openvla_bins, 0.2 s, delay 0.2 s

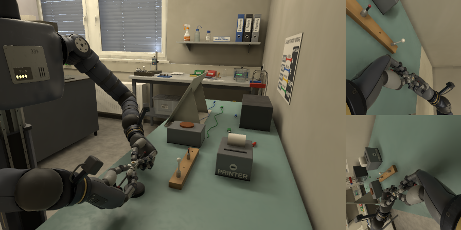R -119 154 563, 22 -27 94, 58 81 10, 12, tips 14 33 125, 25 59 126, 6 60 126, -10 40 59, -22 40 53. L -103 135 625, -20 28 -94, -82 -57 1, 4, tips 15 -37 124, 24 -55 125, 6 -57 125, -10 -43 56, -22 -42 50. Camera 1244, 2 -96 -29

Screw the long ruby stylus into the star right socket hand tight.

128 128 128 119 139 94 1 128 128 128 128 133 127 128 130 129 128 128 128 128 128 128 128 128 128 128 128 128 0 128 128 128 128 128 128 128 128 128 128 128 128 128 128 128
